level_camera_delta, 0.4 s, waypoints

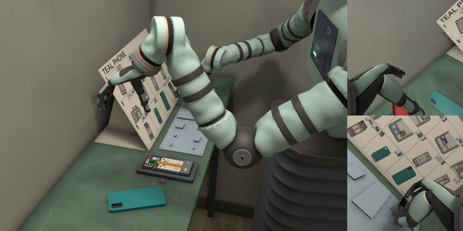R 58 653 1219, 0 100 0, -96 0 28, 15, tips 14 20 91, 15 57 92, 5 37 54. L -105 411 730, 0 100 0, 99 0 -11, 81, tips 13 10 103, 18 -89 104, 3 -90 105. Base. Camera 695, 1 51 86, 100 -1 0

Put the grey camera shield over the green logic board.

R447497345499499500485t500503499i501494498m500500500 L499500499500500500500 B500500500
